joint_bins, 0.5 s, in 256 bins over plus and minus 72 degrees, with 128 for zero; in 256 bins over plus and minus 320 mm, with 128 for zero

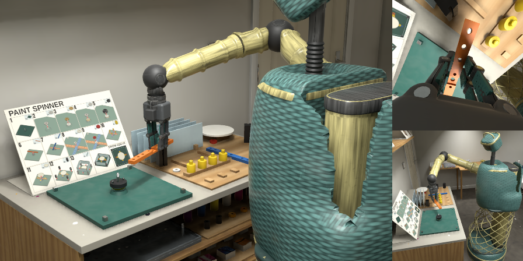R joints 112 20 72 105 108 76 -35, 653 89 132, -1 -1 -100, -90 -43 1, 24. Torso joints 614. Base. Camera -879 1062 731, 77 -57 -29, -60 -80 -1

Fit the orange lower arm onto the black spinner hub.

128 104 129 111 134 126 163 31 128 128 128 128
